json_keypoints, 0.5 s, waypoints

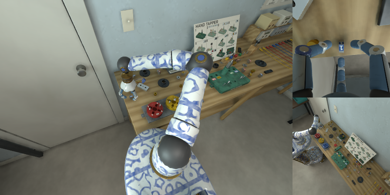R 474 46 35, 1 0 -100, -81 59 0, 49, tips 0 -33 146, 28 16 147, -28 16 147. Base. Head -22 55. Camera 7 124 675, 53 -21 -82, -37 -93 0
{"arm": {"points": [473.4, 45.3, 155.1, 501.8, 25.2, 35.3, 446.4, 65.9, 35.0], "thumb": [0.0, -32.5, 146.4], "index": [28.0, 16.0, 146.7], "middle": [-28.0, 15.9, 146.5]}, "base": [0.0, 0.0, 0.000], "head": [-0.382, 0.959]}

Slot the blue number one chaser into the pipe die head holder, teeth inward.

{"arm": {"points": [473.2, 45.6, 148.7, 501.9, 25.5, 28.9, 446.3, 66.4, 28.6], "thumb": [0.0, -32.7, 146.3], "index": [28.2, 15.9, 146.4], "middle": [-27.8, 16.8, 146.5]}, "base": [0.0, 0.1, 0.000]}
